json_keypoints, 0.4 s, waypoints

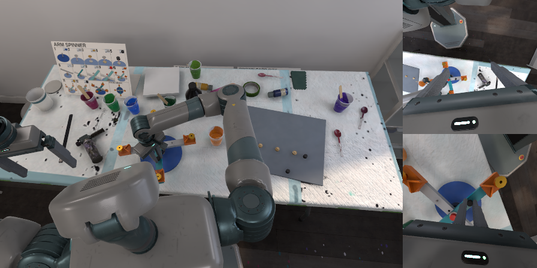R 464 37 101, 0 0 -100, -62 78 0, 17. L 301 277 485, 0 0 -100, 0 100 0, 128. Base. Camera -55 -139 1098, 51 -3 -86, -18 -98 -7
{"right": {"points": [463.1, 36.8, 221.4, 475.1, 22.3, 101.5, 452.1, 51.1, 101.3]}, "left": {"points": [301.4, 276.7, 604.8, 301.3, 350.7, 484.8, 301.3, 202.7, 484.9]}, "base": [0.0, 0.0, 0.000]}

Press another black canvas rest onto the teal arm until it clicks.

{"right": {"points": [464.8, 36.1, 221.2, 471.5, 28.0, 101.3, 459.0, 43.6, 101.2]}, "left": {"points": [302.7, 276.8, 604.5, 302.6, 350.9, 484.5, 302.6, 202.9, 484.5]}}
